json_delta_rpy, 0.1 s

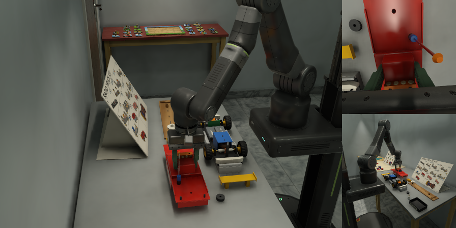R 503 224 86, 0 0 -100, 100 1 0, 55. Base. Camera 673 1165 776, -11 -88 -47, -99 13 0

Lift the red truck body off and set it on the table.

{"arm": {"position": {"x": -0.3, "y": 0.4, "z": -3.8}, "rotation": {"roll": -0.2, "pitch": 0.3, "yaw": 0.0}, "grip": 0.66}}
